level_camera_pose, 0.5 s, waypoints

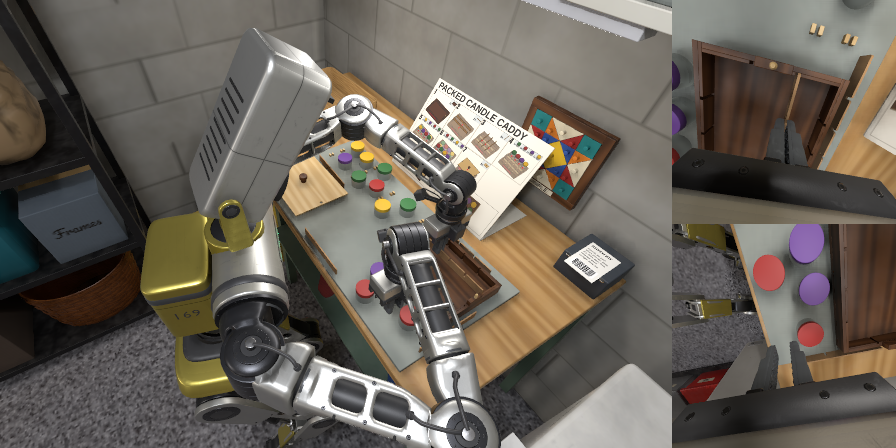R 119 699 402, 0 100 0, 85 0 52, 18. L 261 753 599, 0 100 0, 85 0 53, 2. Base. Camera 818, 0 74 67, 100 1 0
R530675351500600500585500552018 L565688400500600500585500553002 B500500500

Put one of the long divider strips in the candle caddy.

L565689399500600500585500552000
